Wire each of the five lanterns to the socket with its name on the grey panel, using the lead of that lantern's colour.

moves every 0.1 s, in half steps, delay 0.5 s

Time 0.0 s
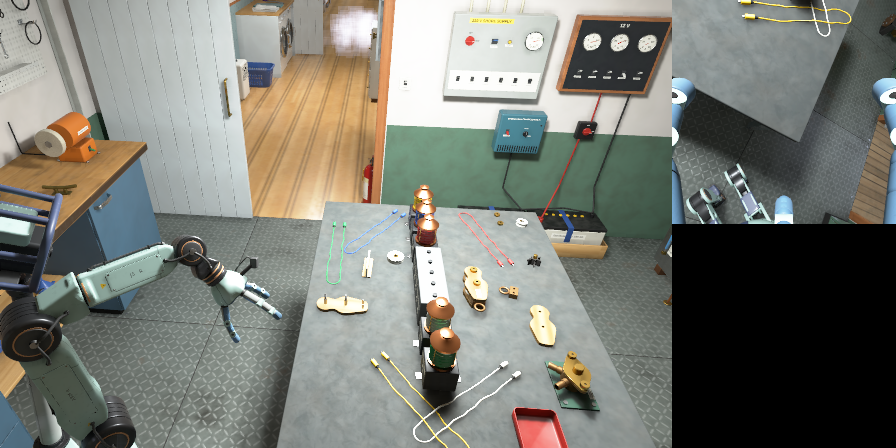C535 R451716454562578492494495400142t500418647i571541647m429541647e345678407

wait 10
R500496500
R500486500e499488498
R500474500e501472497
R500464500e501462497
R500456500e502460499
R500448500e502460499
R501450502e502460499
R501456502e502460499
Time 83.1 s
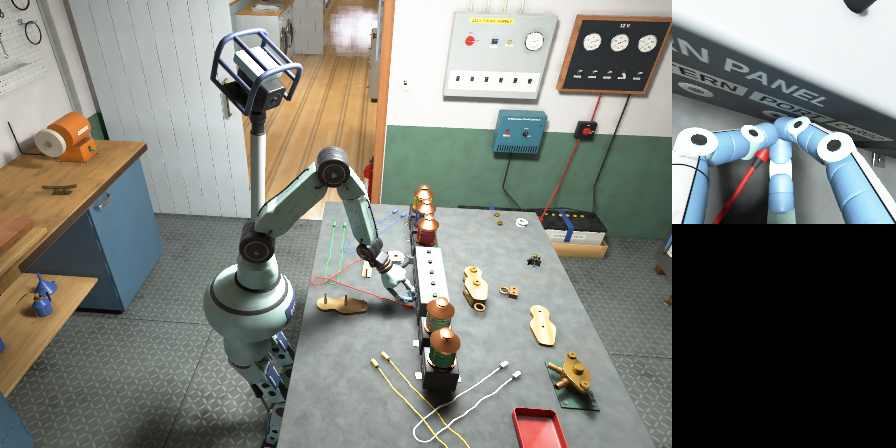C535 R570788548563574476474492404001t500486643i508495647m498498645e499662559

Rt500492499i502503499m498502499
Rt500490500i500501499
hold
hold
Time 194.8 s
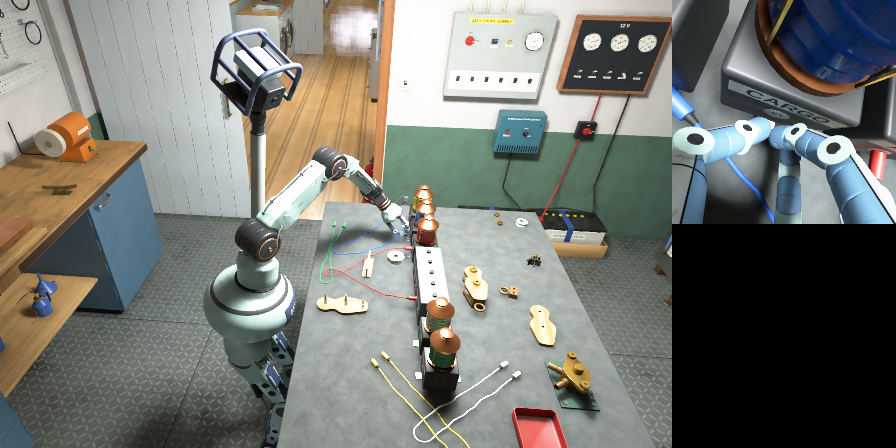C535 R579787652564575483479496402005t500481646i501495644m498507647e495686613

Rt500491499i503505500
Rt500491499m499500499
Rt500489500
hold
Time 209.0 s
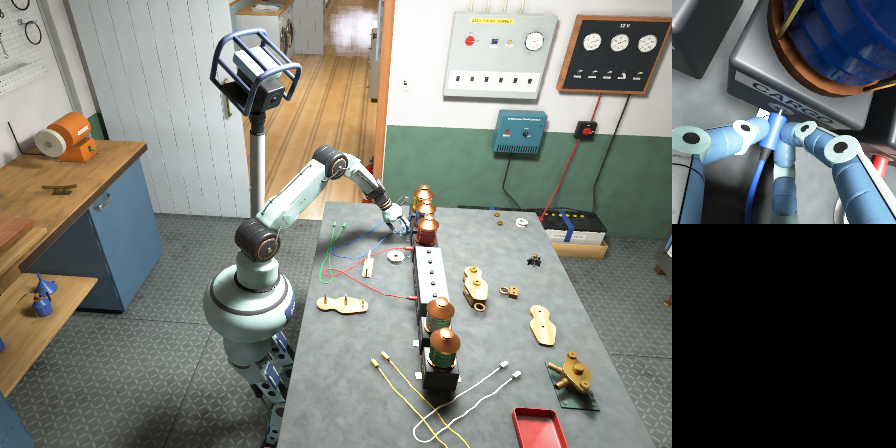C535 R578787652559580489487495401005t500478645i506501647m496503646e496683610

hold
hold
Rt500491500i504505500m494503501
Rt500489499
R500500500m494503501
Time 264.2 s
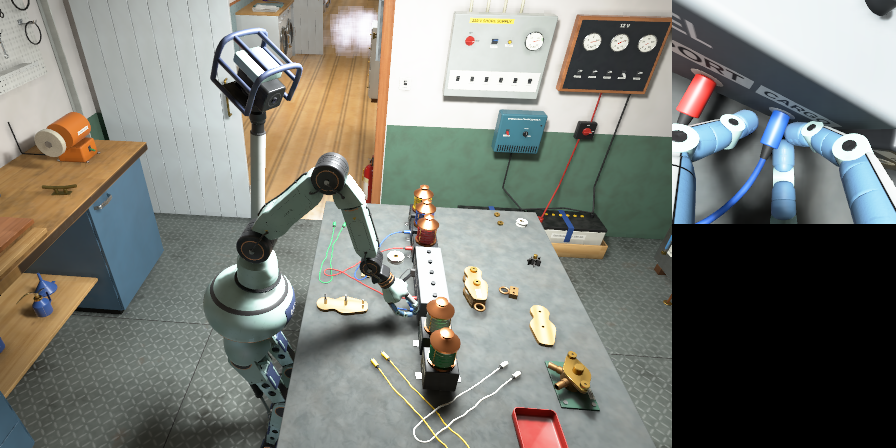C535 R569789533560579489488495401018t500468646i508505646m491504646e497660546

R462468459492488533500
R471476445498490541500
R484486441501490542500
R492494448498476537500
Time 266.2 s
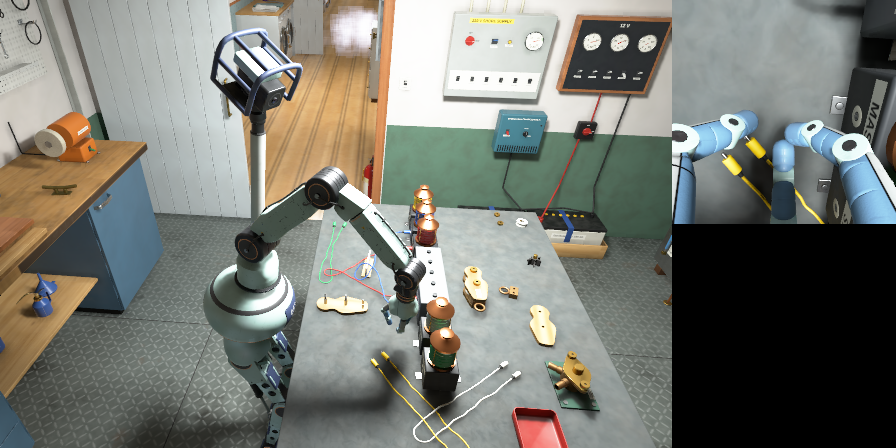C535 R553777504495599513587510453018t500468646i508505646m491505646e495664528

R495510467528454493500
R494512465529456490500
R494512465530458489500
R494516465528460488500
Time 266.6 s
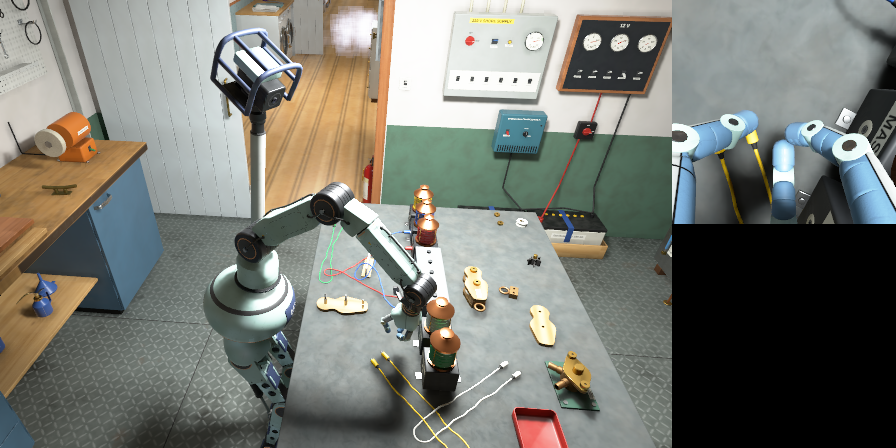C535 R552777498485595526598519489018t500468646i508505646m491505646e500673520

R496516469525466488500
R494514474519476488500
R496510482512486492500
R498504492504492496500
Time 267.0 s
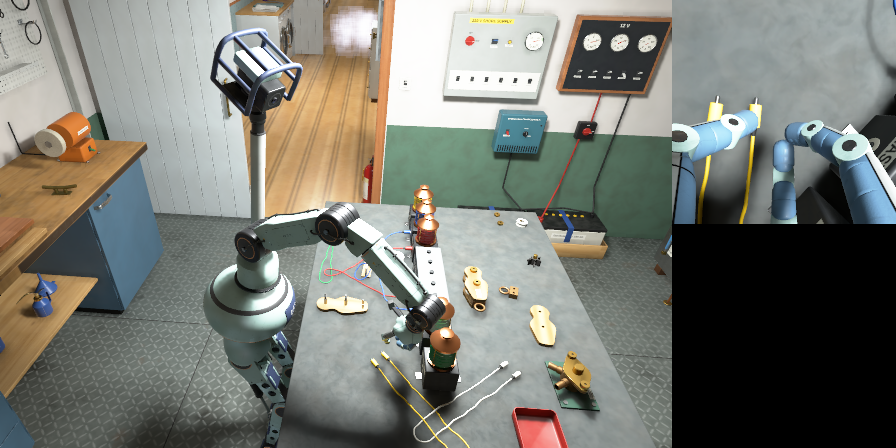C535 R551779491478589539596513526018t500468646i508505646m491505646e503684511

hold
hold
hold
R495510512
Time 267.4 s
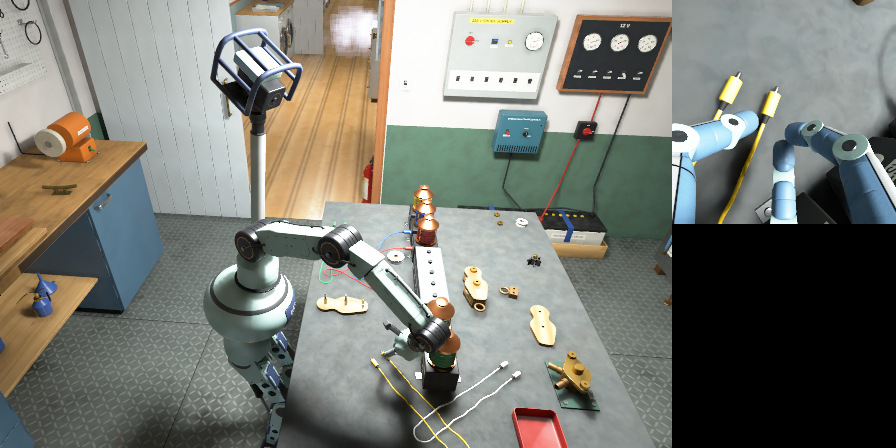C535 R550782484473583550586497550018t500468646i508505646m491505646e505696503

R488520526497498499500
R485532537496494496500
R486540538495494494500
R490538525496496496500
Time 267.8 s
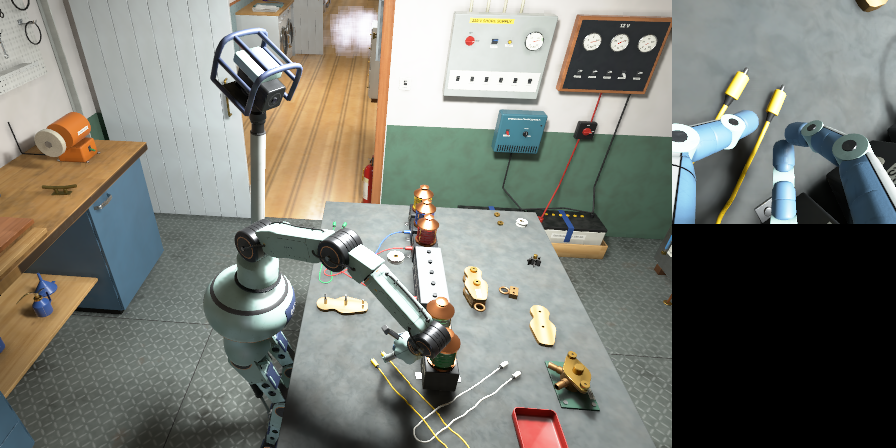C535 R550783483473582550584495553018t500468646i508505646m491505646e505698502

R495532509
R498526501
R500520500
hold
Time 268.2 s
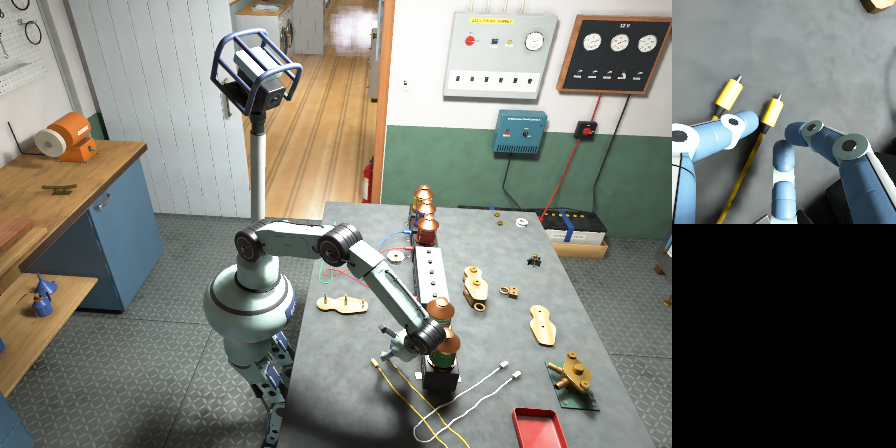C535 R547787488473583549583494555018t500468646i508505646m491505646e505694505

hold
R502510499t500504500i496498500m504498500
R500512500
R502514499
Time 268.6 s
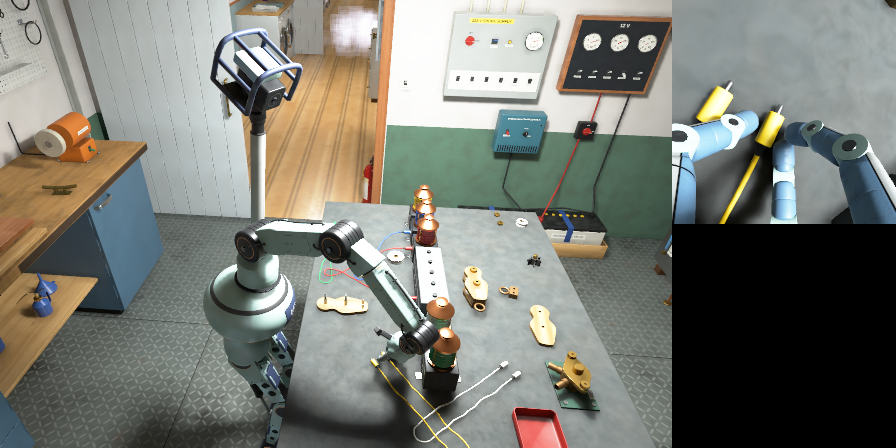C535 R546794491474585547582494557018t500468646i508505646m491505646e506694506

R503514501t500504500i496498499m503498500
R504520503
R504526503
Rt500504499i490496495m507496496
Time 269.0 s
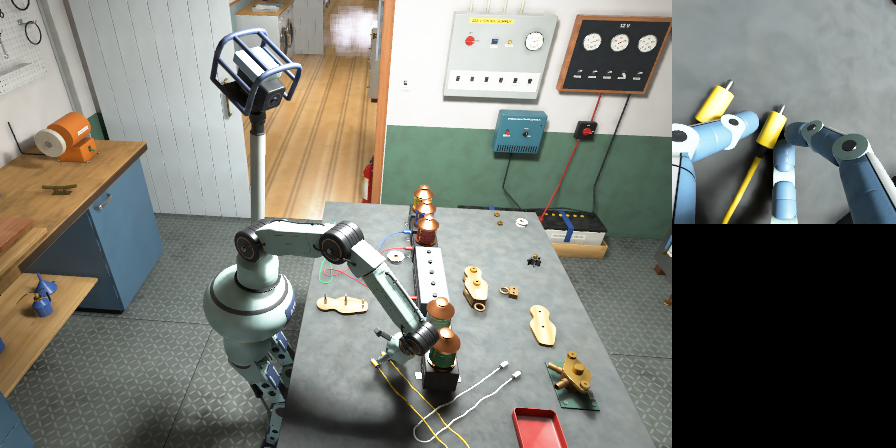C535 R546795491474585546582494557017t500469646i508505647m492504646e506694506

Rt500514495i478489484m518489486
Rt500524490i467483472m528484474
Rt500525489i466484469m530484471
Rt500523490
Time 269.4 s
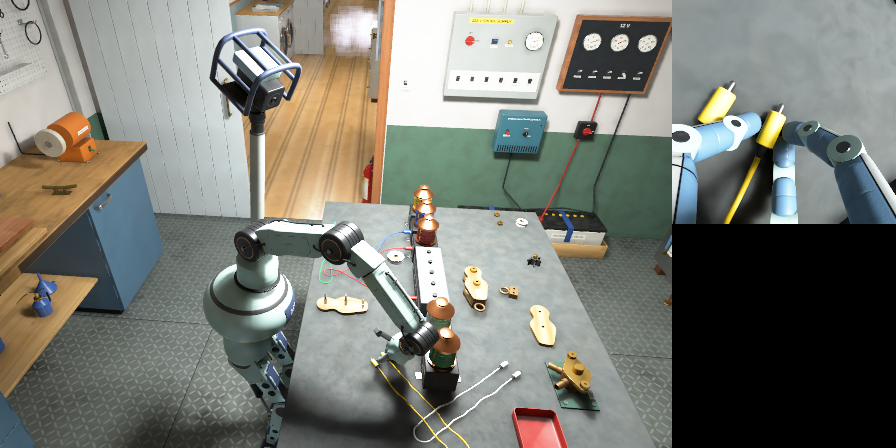C535 R545795491473585546582495557013t500471646i507503648m495503647e506695506

Rm529485473
R505518502t500521491i468486472m528485474
R505508502t500520492i469487474m527486476
R506492504502500495500t500518493i470488476m526487478
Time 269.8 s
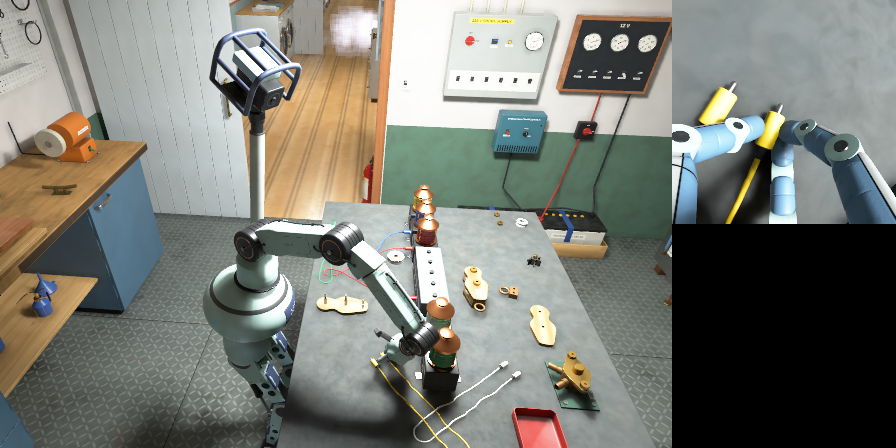C535 R545796491472585546582496557007t500475643i507499646m497500645e506695506

R504464504499506494500i471488477m525487479
R500436504495516494500t500515495i474489480m523489482
R497416508492532493500t500510497i479492486m518491487
R497408513490546494500
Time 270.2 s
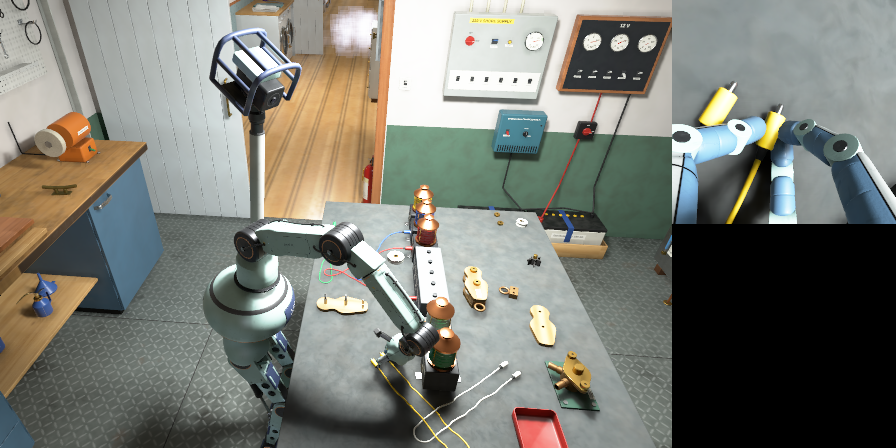C535 R545796491473585546582496557007t500475643i507499646m497500645e506695506

R498406514489552492500m517492487
R498414514491554491500m518491487
R498420514492556493500
R497426517494554492500
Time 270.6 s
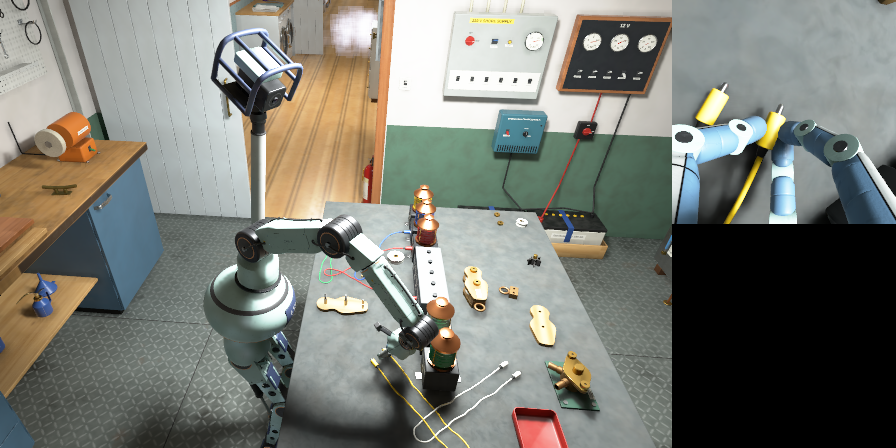C535 R546789492478586545585494552007t500476644i506499646m497500645e503687508

R497430521496554491500
R498432528498554492500
R500436531500556491500m518492488
R500440536504556489500
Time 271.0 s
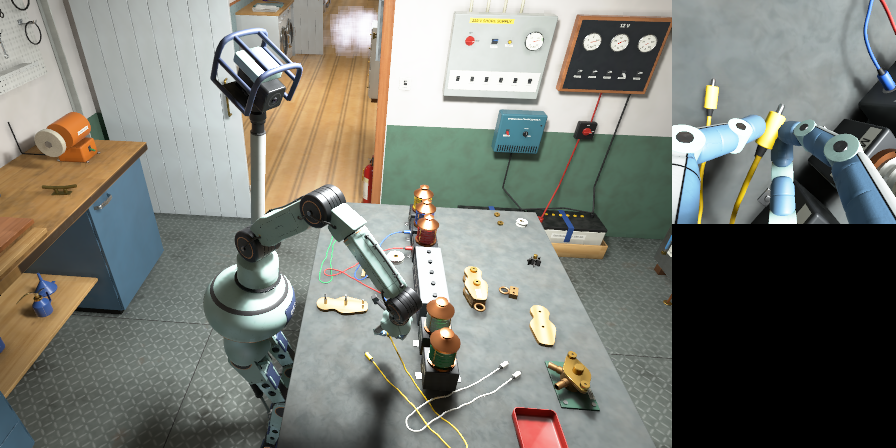C535 R546769495501591542598491517007t500475645i506499646m496500645e491666515

R500444540506554490500
R501446547508554489500
R503450550510552488500
R502454555513552487500
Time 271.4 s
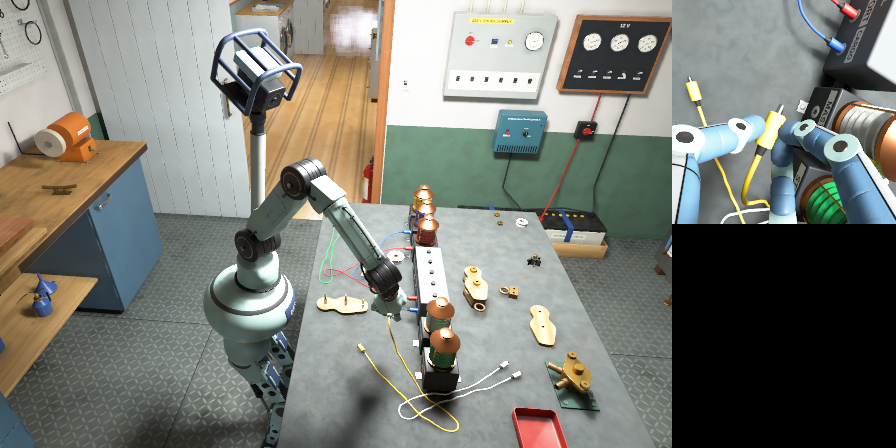C535 R546754499523591534596484477007t500475645i506499646m496500645e477652527

R502460557517550485500
R503464561520550486500
R505470569523550488500
R508478574528546488500m518491487
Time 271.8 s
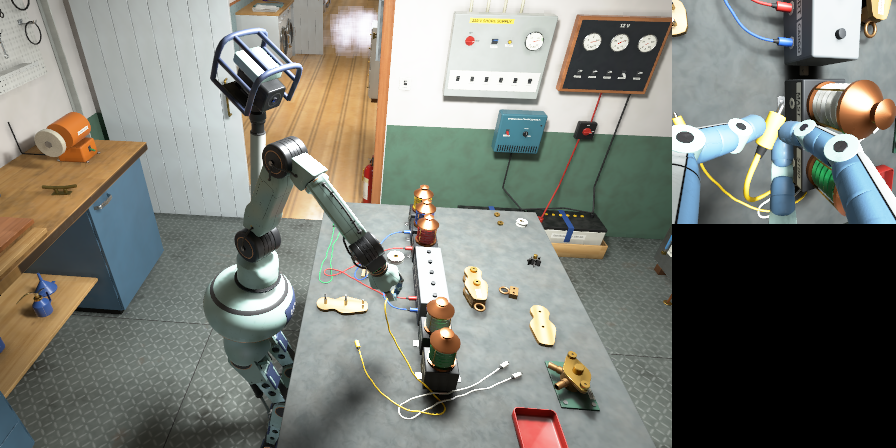C535 R547742508542588523577479439007t500475645i506500646m496500646e463642540

R511492577530544489500t500511496
R512508579533544495500t500512495i478491485m519491486
R516530581533540499500t500514494i476490483m522489484
R519550589529536504500t500512495i478491485m519491486
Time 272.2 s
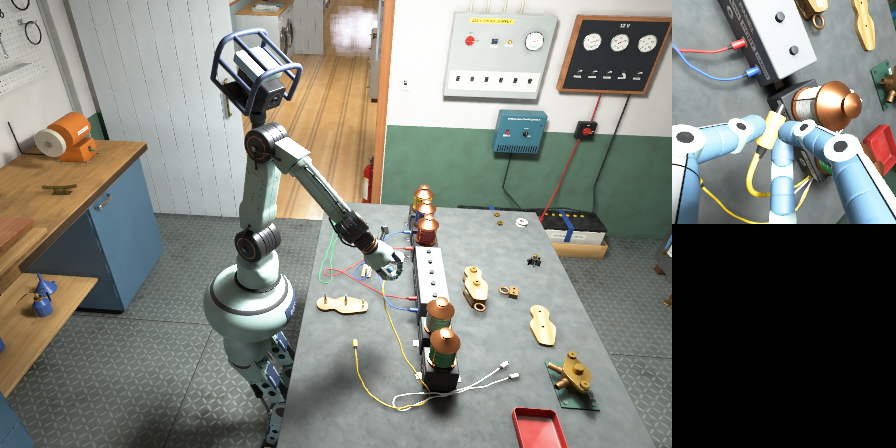C535 R548732520559580513544481412007t500475645i506500646m496500646e449638552

R523574591509520509500t500514495i476490483m522489484
R522586585490502512500t500516493i473489480m524488481
R516576564485496510500t500517493i472488479m525487480
R510562538488496508500
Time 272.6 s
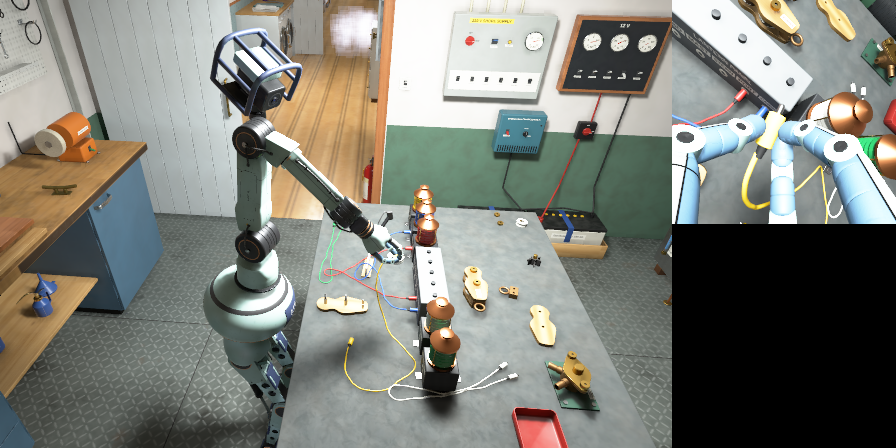C535 R550730536567574507510500401007t500475645i506500646m496500646e441637557

R507582528488500512500t500515494i475489482m522489483
R511614526486504516500t500511496i479492486m518491487
R516618519489508514500
R519606511494510510500t500513495i476490484m520490485
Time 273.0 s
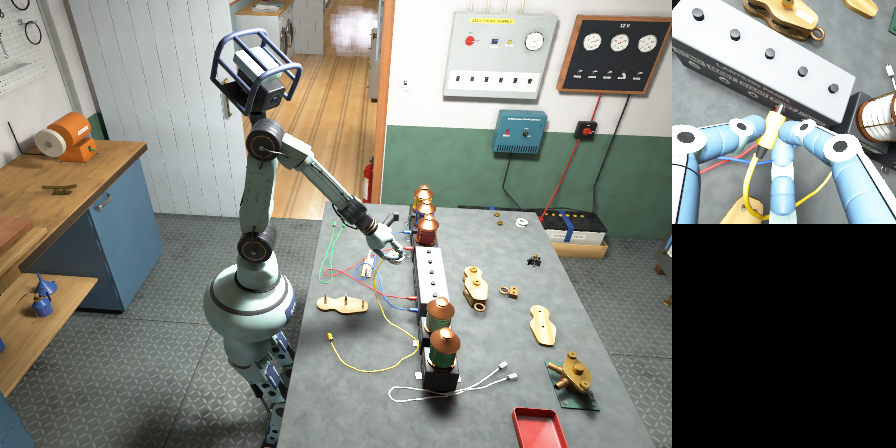C535 R555745555564577502494507400007t500476645i507500647m497501646e452638555

R520580504497506504500t500516493i474489481m523488482
R520564499t500517492i472488478m525487480
R519544497500500500500
R515528499t500512495i478491485m519490486
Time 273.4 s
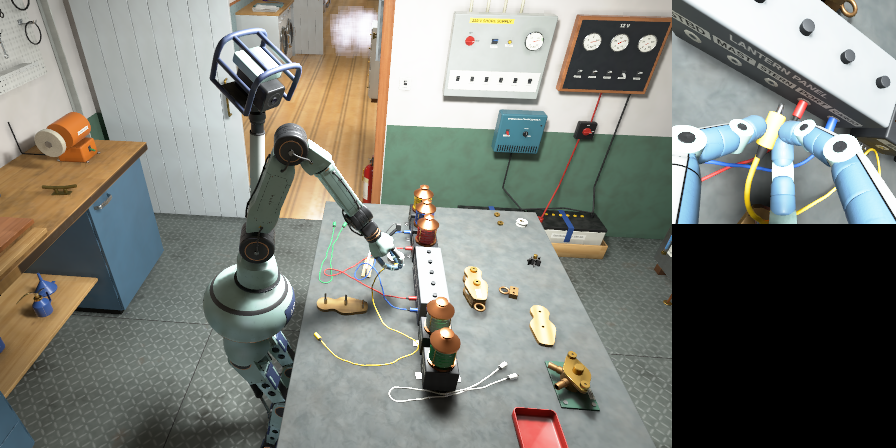C535 R557765562557582493493496400007t500476645i507500647m497501646e471644559

R507512501t500511496m519491487
R502504499
hold
hold
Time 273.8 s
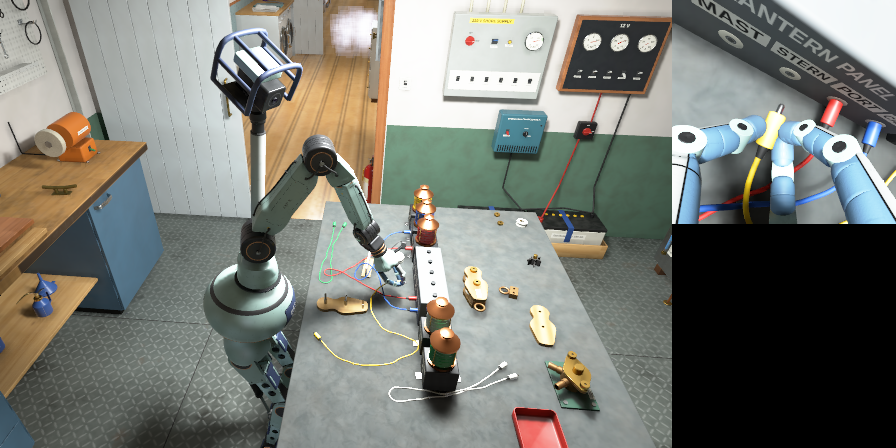C535 R561784564553584488489493401007t500476645i506500647m497501646e490654563

R511498499t500512495m519490486
R521498498i477491485m520490486
R523498497
R519498497
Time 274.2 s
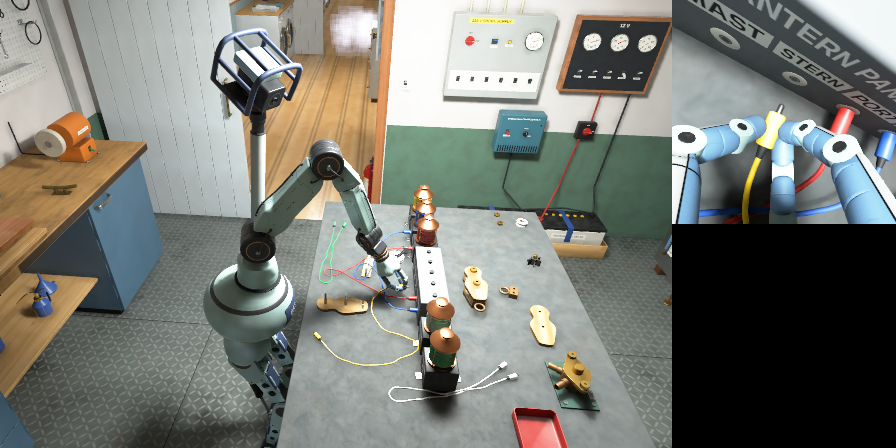C535 R563788563553584488489493401007t500475645i506500647m496501646e494657563

R514498497502500499500t500513495
R511500499
R509500500i477491484
R507500501
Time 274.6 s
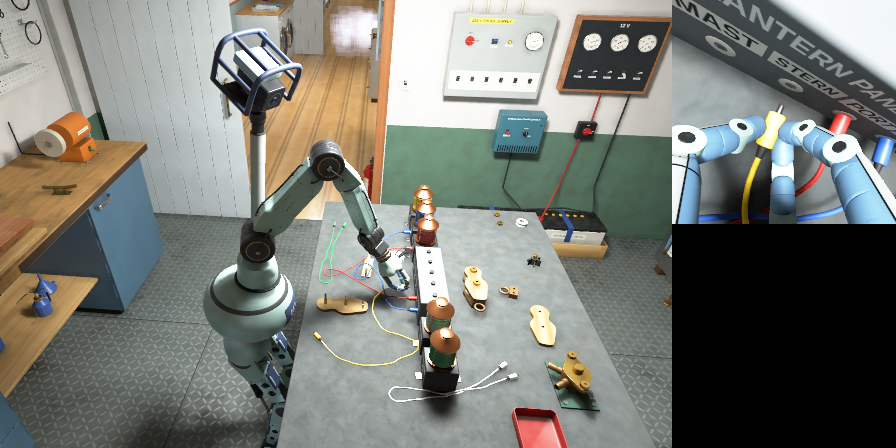C535 R565787563553584488489493401007t500475645i506500647m496501646e494658563

R506500499
R508500498t500513494i476490483m522489484
R511500499t500515493i473489480m524488481
R511500499t500517492i471487477m527486478
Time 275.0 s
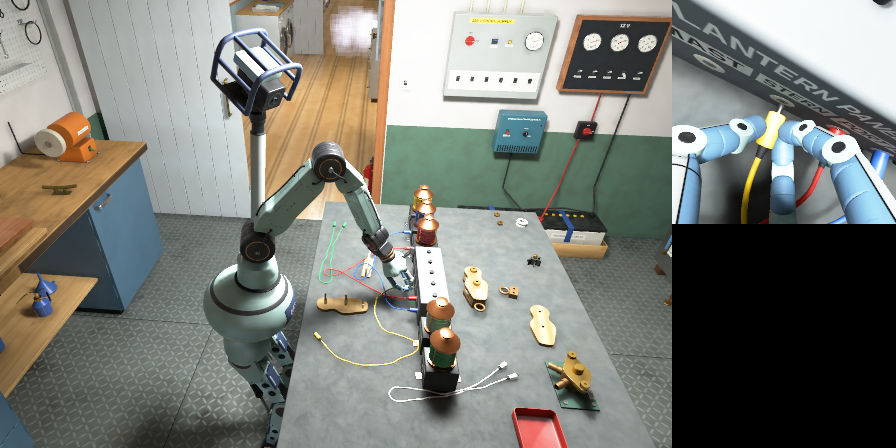C535 R569787563553584489489494401007t500476645i506500647m496501646e496659563

Rt500518492i470487476m528486477
hold
R504500500
R500500500
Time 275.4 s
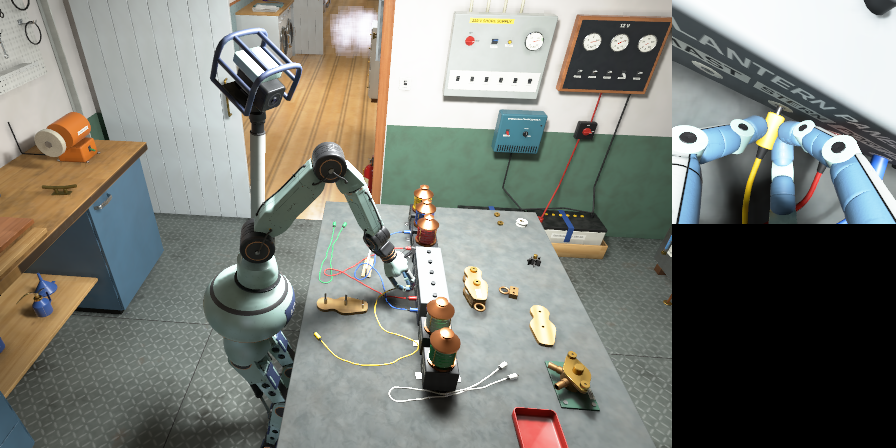C535 R570787563553584489489494401006t500477645i506500647m496501646e496659562

hold
R497502499
Rt500515493i473488479m525487480
Rt500514494i474489481m524487482
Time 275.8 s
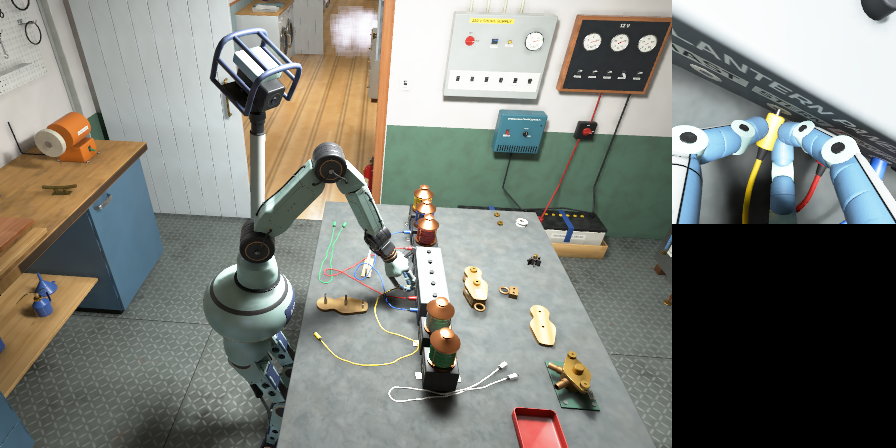C535 R570787563553584489489494401005t500478644i506500647m496501646e496659562

Rt500511496i477491484m520489485
hold
Rt500495500i493500496m504499496
Rt500493499i504506500m495504500
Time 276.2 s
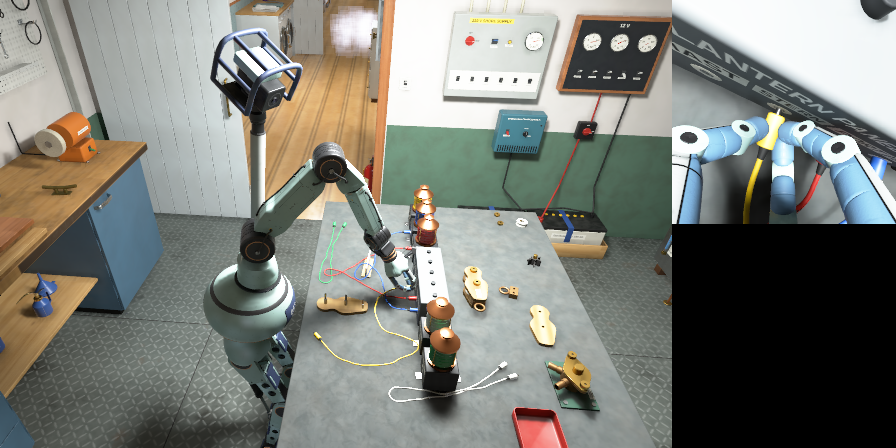C535 R570787563553584489489494401005t500478644i506500647m496501646e496659562

R500500500t500491498
Rt500495499m495504501
Rt500499501
Rt500502502
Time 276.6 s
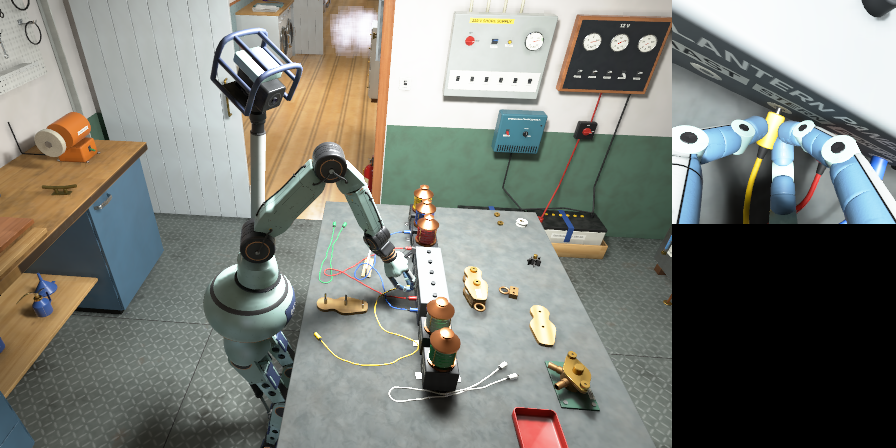C535 R570787563553584489489494401006t500477645i506499647m496501647e496659562

Rt500502503
hold
Rt500500501
Ri500501499
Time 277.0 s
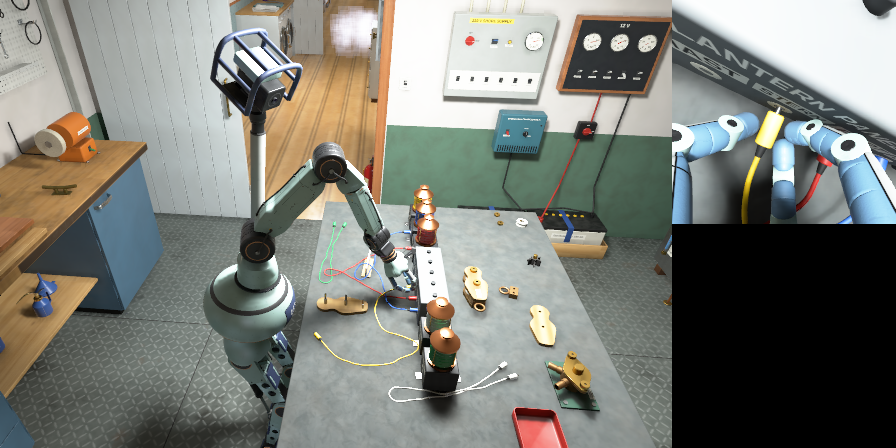C535 R570787563553584489489494401018t500469644i509505647m492504647e496659562

hold
hold
hold
R497502499
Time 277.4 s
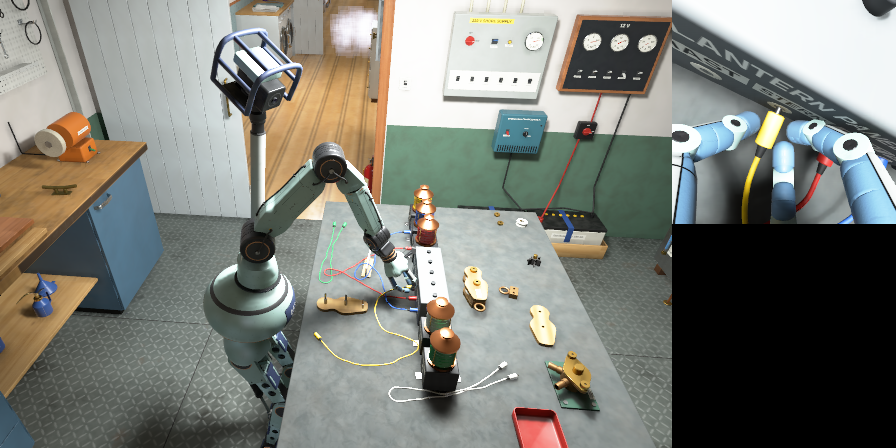C535 R570787563553584489489494401019t500470647i510505647m490505647e496659562

R497504499
R496506500
R496506502
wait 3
Rt500505500i496498500m505497499
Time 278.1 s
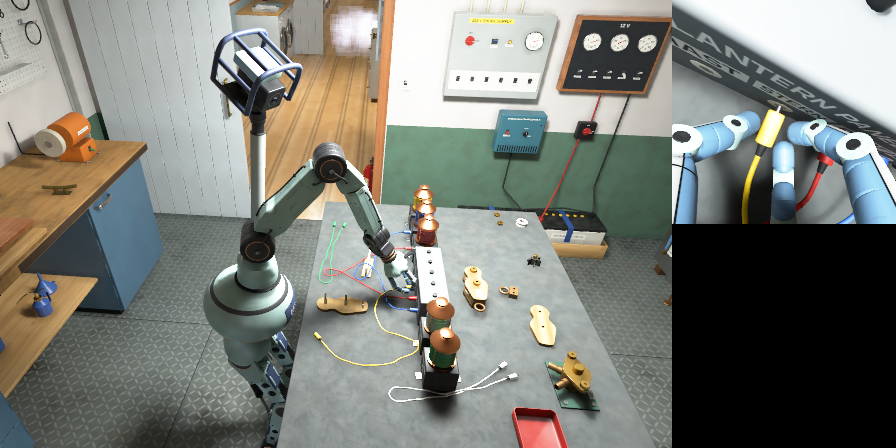C535 R570788562553584489489494401019t500470647i510506646m490505647e496659562

hold
Rt500505500i496497500m505497500
Rt500505500i496497500m504498500
Rt500507497i492495495m509496495
Rt500521490i476486480m525486479
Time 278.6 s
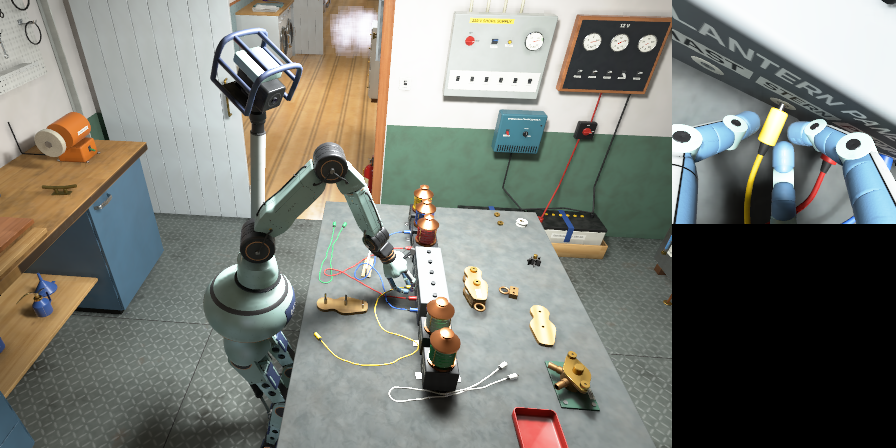C535 R569788563553584489489494401019t500470647i510506646m490505647e497660563

Rt500532480i465480462m536480461
Rt500534478i463480458m538478456
Rt500534478i463480458
Ri463480459
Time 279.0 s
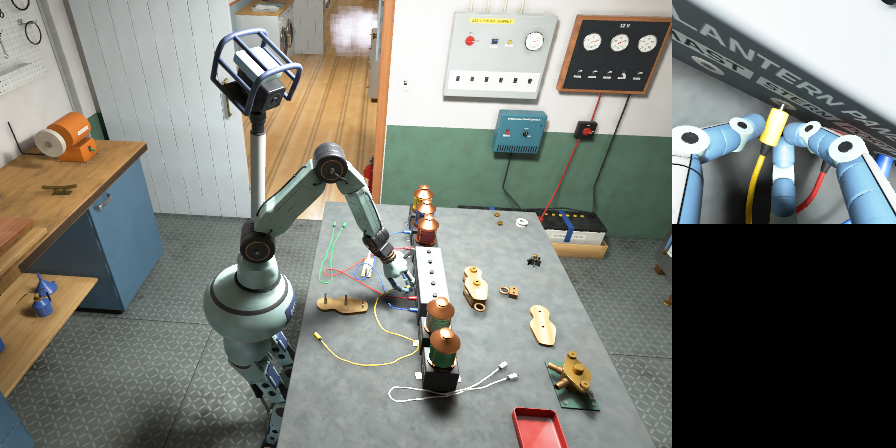C535 R569788563553584489489494401011t500475647i507504647m493503648e497660563

Rt500535477i462479456m539478454
R504500498t500536476i461479454m539477452
R508500498i461479453m539477451
R513500498
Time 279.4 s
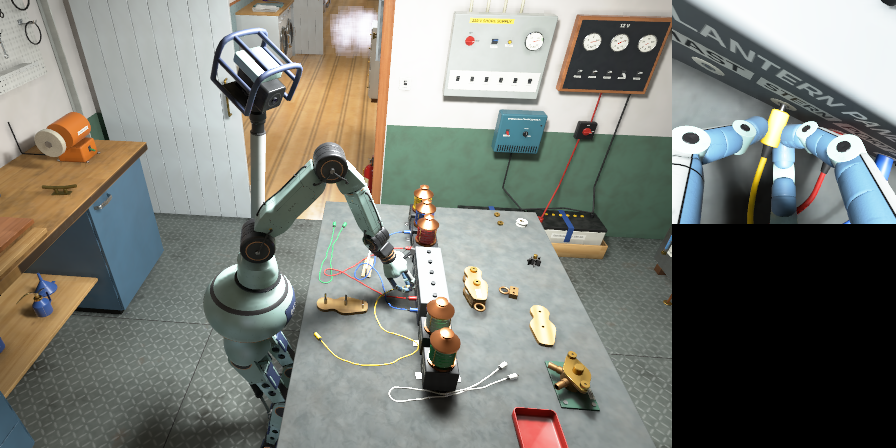C535 R569788563553584489489494401005t500478645i505501645m496502645e497660563

R517500498m540477451
R519500497
R519498497
R521498496
R518502496
Ri462479454
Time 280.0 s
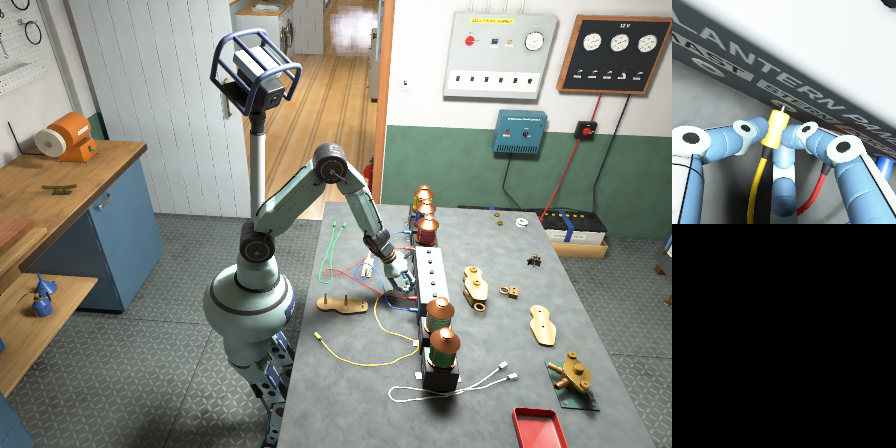C535 R570789563553584489490494401005t500478645i505502644m495502645e497660563

Rt500536476
hold
hold
R509500496
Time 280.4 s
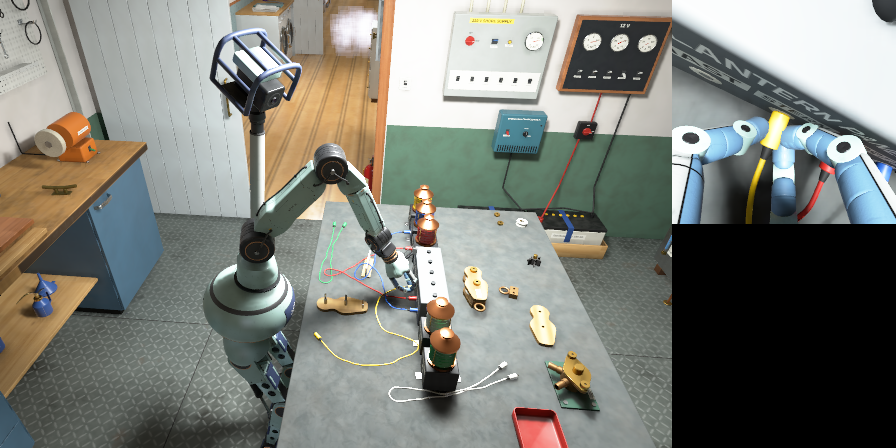C535 R571788563552585489490494401005t500478645i504502644m495502645e498661563

R503500496
R501500497
R498500496
hold
hold
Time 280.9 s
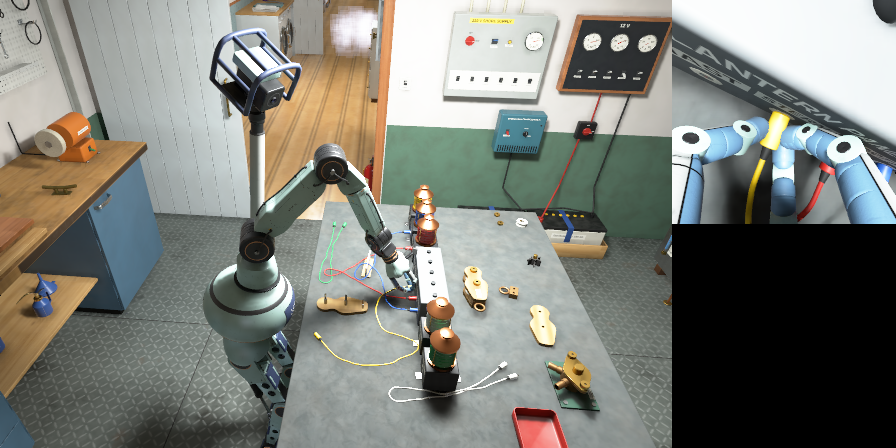C535 R571788563552585489490494401005t500478645i504502644m495502645e498661562

R499500498t500520489i472485476m529484473
Rt500484499i504504502m496503501
Rt500478498
Rt500478498i503504502
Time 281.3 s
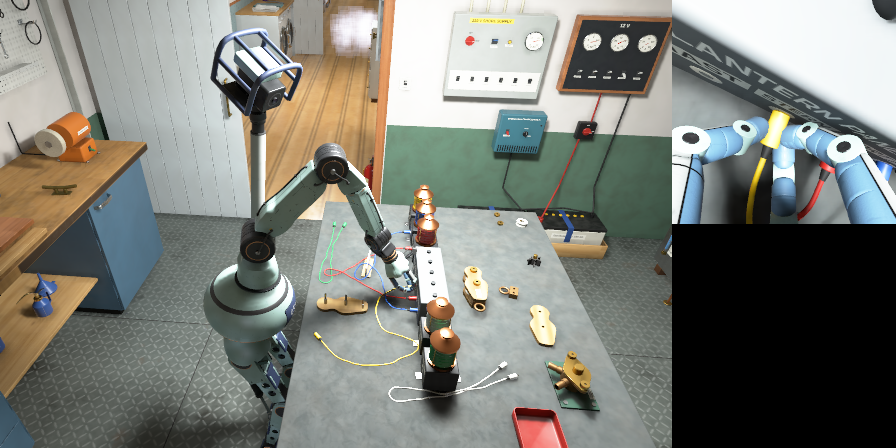C535 R571788563553584489489494401005t500478645i505501644m496502645e497660563

Rt500491501
Rt500506503
Rt500511503
Rt500509502
hold
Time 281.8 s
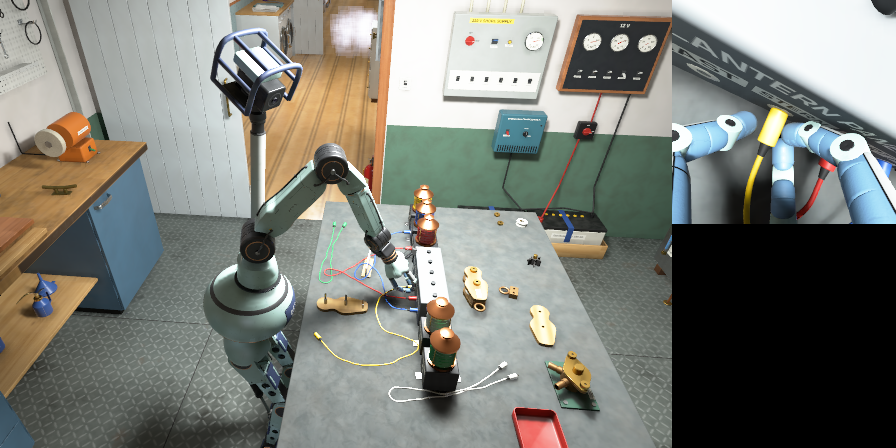C535 R571789563553584489489494401020t500463644i508504646m493504646e497660563

Rt500502500
hold
Rt500501500
R500498500
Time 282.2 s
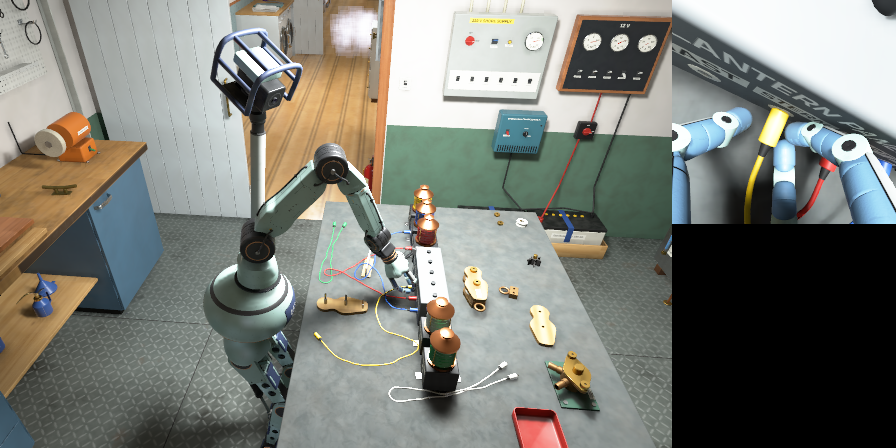C535 R571788563553584489489494401020t500465646i508505647m492505646e497660563

R495488498
R485474496
R467462496499494503500
R448454494500488504500
R426460472508492512500
R410472444516500519500
